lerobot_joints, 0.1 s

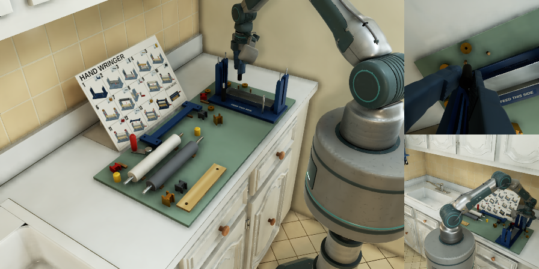R joints 50 55 76 0 48 -81, 457 -512 113, 1 -1 -100, -51 86 -1, 17. Torso joints 330. Base. Camera 290 936 852, 18 -78 -60, -98 -22 -2
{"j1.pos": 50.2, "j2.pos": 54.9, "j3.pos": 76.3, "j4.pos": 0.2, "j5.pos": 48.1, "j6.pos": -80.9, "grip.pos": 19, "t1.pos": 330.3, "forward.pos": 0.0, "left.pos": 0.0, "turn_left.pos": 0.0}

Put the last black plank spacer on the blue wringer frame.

{"j1.pos": 49.8, "j2.pos": 47.9, "j3.pos": 85.0, "j4.pos": 0.1, "j5.pos": 46.8, "j6.pos": -82.3, "grip.pos": 10, "t1.pos": 330.3, "forward.pos": 0.2, "left.pos": 0.1, "turn_left.pos": 0.0}
